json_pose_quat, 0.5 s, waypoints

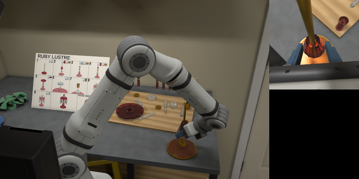R 374 -363 914, 48 47 -74, 71 -70 1, 51. Camera -516 -348 1607, 85 18 -49, 20 -98 -2
{"arm": {"position": [0.374, -0.363, 0.914], "rotation": [0.133, -0.860, -0.363, -0.332], "gripper": 0.051}}

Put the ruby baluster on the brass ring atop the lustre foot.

{"arm": {"position": [0.374, -0.363, 0.881], "gripper": 0.041}}
